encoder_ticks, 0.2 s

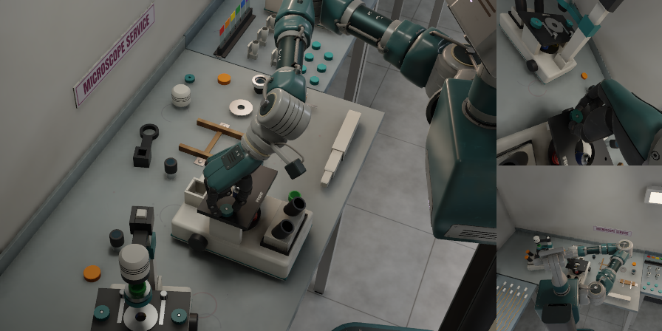R joints 94 38 -97 127 55 -70 71, 454 17 149, -1 -1 -100, 90 44 -1, 9, tips 15 30 124, 16 64 126, 6 45 63, -10 43 56, -22 42 51. Torso joints 640. Base. Camera 385 862 1186, 3 -68 -73, -99 -9 5
3118,2476,943,3493,2676,1251,2855,9,15,30,124,16,64,126,6,45,63,-10,43,56,-22,42,51,640,0,0,2048

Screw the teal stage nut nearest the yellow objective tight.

3118,2475,943,3493,2676,1251,2855,7,15,27,124,16,67,126,6,45,65,-10,42,58,-22,42,52,640,0,0,2048
